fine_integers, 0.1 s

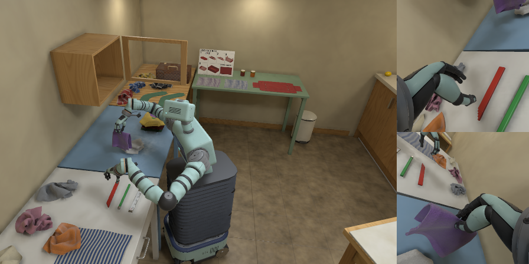R 456 -296 207, 14 6 -99, 89 44 15, 3, tips 9 27 105, 18 41 105, 2 44 106. L 561 83 142, 9 -11 -99, -66 74 -14, 42, tips 13 -12 105, 18 -67 105, 4 -67 105. Base. Camera 610 1334 1227, -34 -77 -54, -93 37 5
45631,-29619,20704,16112,25939,1908,331,901,2673,10461,1843,4126,10522,226,4403,10650,56137,8254,14191,-10999,28853,-2050,4204,1287,-1210,10464,1763,-6672,10509,356,-6676,10524,0,0,0

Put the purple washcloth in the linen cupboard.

45760,-31004,21046,16688,25366,2069,56,1459,4940,9658,1612,2884,9939,390,3573,10196,56118,8265,14204,-11001,28853,-2040,4223,1281,-1222,10465,1768,-6692,10522,345,-6728,10535,1,6,5
